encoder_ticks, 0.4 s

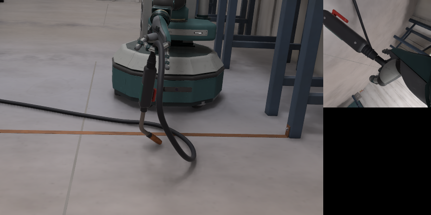R joints 14 41 91 -11 -97, 762 -215 391, 55 -76 -36, 65 65 -39, 46, tips 14 27 124, 25 138 104, 5 36 99. Torso joints 21. Base. Camera 1997 -353 652, -93 16 -33, 14 99 6
2210,2518,3083,1923,948,46,14,27,124,25,138,104,5,36,99,21,0,0,2048

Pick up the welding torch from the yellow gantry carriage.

2209,2523,3092,1909,948,44,14,27,124,25,139,103,5,34,96,21,0,0,2048
